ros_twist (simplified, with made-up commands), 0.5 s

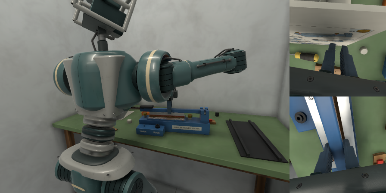R 331 -167 115, 0 -1 -100, 98 18 0, 22. L 427 230 185, 0 0 -100, -16 -99 0, 11. Base. Camera -437 -404 391, 87 44 -23, 44 -90 -6

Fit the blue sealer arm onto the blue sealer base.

right_twist: {linear: {x: 0.001, y: 0.001, z: -0.003}, angular: {x: 0.00, y: 0.00, z: 0.00}}
right_gripper: {position: 0.033}
left_twist: {linear: {x: 0.000, y: 0.000, z: 0.000}, angular: {x: 0.00, y: 0.00, z: 0.00}}
left_gripper: {position: 0.011}
cmd_vel: {linear: {x: 0.000, y: 0.000}, angular: {z: 0.000}}
